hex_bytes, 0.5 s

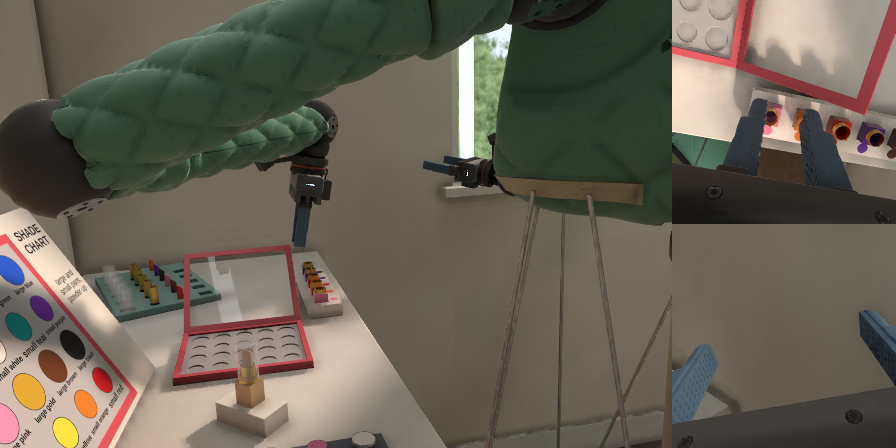R 262 152 1445, -79 -17 58, 59 -1 80, 110. L -80 229 983, -19 98 -4, -18 0 98, 27. Base. Camera 1155, -1 20 98, 100 5 0

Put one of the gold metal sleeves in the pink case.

8027FC800800800800000D749047FA7FF7117FEC14800800800
